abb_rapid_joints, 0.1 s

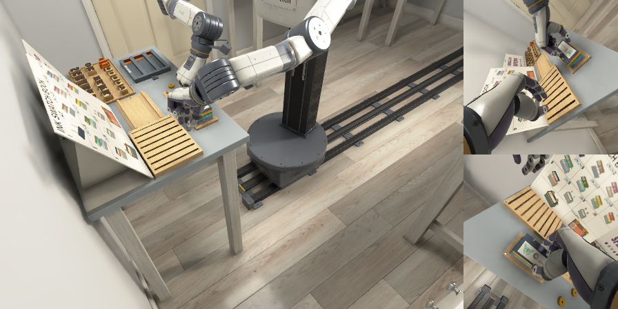R joints 80 13 -86 90 50 -88 82, 582 29 871, -10 0 -99, 99 -10 -10, 21, tips 15 21 124, 16 70 125, 7 44 74, -10 40 66, -21 39 60. L joints 79 15 -38 28 86 -91 -102, 731 168 938, 27 -17 -95, 23 97 -11, 13, tips 15 -33 125, 24 -60 125, 7 -61 126, -10 -40 66, -21 -39 60. Torso joints 624. Base. Camera 1077 716 1467, -46 -51 -72, -69 72 -6
T_ROB_R: MoveAbsJ [80.1,13.0,-85.7,89.6,49.6,-87.7,81.7], vmax, fine, tool0;
T_ROB_R: g_MoveTo 20.5;
T_ROB_R: Set_thumb [14.9,21.4,124.1];
T_ROB_R: Set_index [15.6,70.0,125.2];
T_ROB_R: Set_middle [6.6,43.8,74.2];
T_ROB_R: Set_ring [-9.7,40.4,66.1];
T_ROB_R: Set_little [-21.3,38.8,59.6];
T_ROB_L: MoveAbsJ [78.6,15.0,-37.9,27.7,86.2,-90.6,-101.5], vmax, fine, tool0;
T_ROB_L: g_MoveTo 13.2;
T_ROB_L: Set_thumb [14.7,-32.7,124.7];
T_ROB_L: Set_index [24.1,-60.5,125.1];
T_ROB_L: Set_middle [6.5,-61.2,125.6];
T_ROB_L: Set_ring [-9.7,-39.8,66.2];
T_ROB_L: Set_little [-21.2,-38.7,59.9];
Set_torso [624.5];
Set_base [0.0,0.0,0.0];

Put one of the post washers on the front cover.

T_ROB_R: MoveAbsJ [80.1,13.1,-85.5,89.9,49.7,-87.9,81.7], vmax, fine, tool0;
T_ROB_R: g_MoveTo 20.3;
T_ROB_R: Set_thumb [14.8,21.4,124.1];
T_ROB_R: Set_index [15.6,71.0,125.2];
T_ROB_R: Set_middle [6.6,44.0,73.6];
T_ROB_R: Set_ring [-9.5,40.5,65.5];
T_ROB_R: Set_little [-20.9,38.9,58.9];
T_ROB_L: g_MoveTo 13.6;
T_ROB_L: Set_thumb [14.7,-32.5,124.7];
T_ROB_L: Set_ring [-9.7,-39.8,66.3];
T_ROB_L: Set_little [-21.0,-38.7,59.9];
Set_base [-0.1,0.0,0.0];
